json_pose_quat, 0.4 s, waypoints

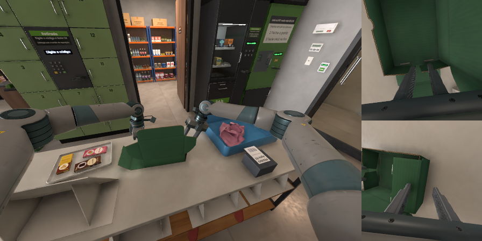R 681 -146 85, -1 43 -90, 1 -90 -43, 58. L 667 118 80, -10 0 -99, -99 -5 10, 33. Base. Camera 140 -16 620, 82 -14 -56, -17 -99 0
{"right": {"position": [0.681, -0.146, 0.085], "rotation": [0.219, -0.976, -0.007, 0.003], "gripper": 0.058}, "left": {"position": [0.667, 0.118, 0.080], "rotation": [0.035, 0.722, -0.690, -0.039], "gripper": 0.033}, "base": [0.000, 0.000, 0.000]}

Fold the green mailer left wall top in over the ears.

{"right": {"position": [0.682, -0.134, 0.081], "rotation": [0.216, -0.976, -0.006, 0.004], "gripper": 0.052}, "left": {"position": [0.665, 0.118, 0.063], "rotation": [0.038, 0.722, -0.690, -0.037], "gripper": 0.035}}
